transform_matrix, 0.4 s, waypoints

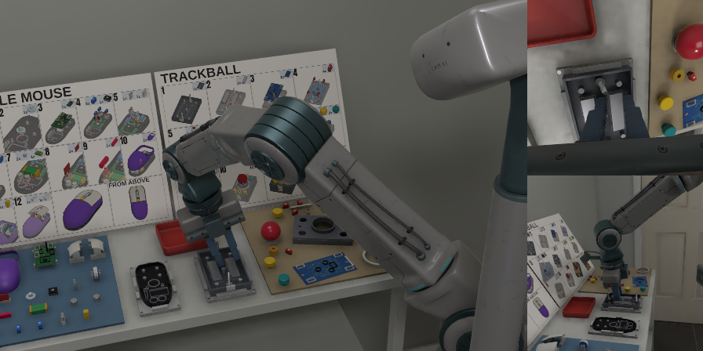R 567 113 855, -13 -23 -96, -32 -91 26, 20. Camera -544 784 1857, 70 -47 -54, -57 -82 -2
matrix: 0.939 -0.319 -0.130 0.567 -0.341 -0.912 -0.230 0.113 -0.045 0.260 -0.965 0.855; gripper: 0.020

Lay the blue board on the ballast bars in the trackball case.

matrix: 0.940 -0.315 -0.129 0.568 -0.337 -0.914 -0.225 0.117 -0.047 0.255 -0.966 0.893
